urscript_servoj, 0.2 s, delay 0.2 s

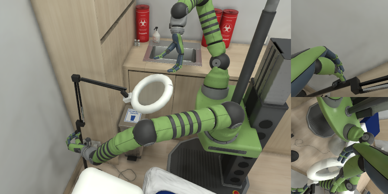R joints 29 24 93 114 -23 60 -122, 391 71 1204, 58 52 -62, -77 11 -63, 81, tips 14 -7 144, 23 89 144, 6 88 144. L joints 26 71 8 70 110 39 -78, 858 247 776, 40 -89 -23, -90 -43 10, 14, tips 15 -28 146, 23 -56 144, 6 -56 144. Torso joints 437. Camera 325 947 1721, 13 -76 -64, -99 -17 0
servoj([0.5045, 0.4161, 1.6155, 1.9926, -0.4009, 1.0532, -2.1368]) # right
rq_move(81) # right
set_thumb([0.014, -0.007, 0.144]) # right
set_index([0.023, 0.089, 0.144]) # right
set_middle([0.006, 0.088, 0.144]) # right
servoj([0.4610, 1.2420, 0.1476, 1.2287, 1.9235, 0.6870, -1.3558]) # left
rq_move(225) # left
set_thumb([0.015, -0.028, 0.146]) # left
set_index([0.023, -0.056, 0.144]) # left
set_middle([0.006, -0.056, 0.144]) # left
set_torso([0.437])

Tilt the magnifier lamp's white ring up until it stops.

servoj([0.6918, 0.4620, 1.8663, 2.1909, -0.5307, 0.9900, -2.2991]) # right
set_thumb([0.015, -0.007, 0.144]) # right
set_index([0.022, 0.089, 0.144]) # right
set_middle([0.006, 0.089, 0.144]) # right
servoj([0.4685, 1.5816, 0.2252, 0.8753, 2.0925, 0.6947, -1.3607]) # left
rq_move(227) # left
set_thumb([0.015, -0.026, 0.146]) # left
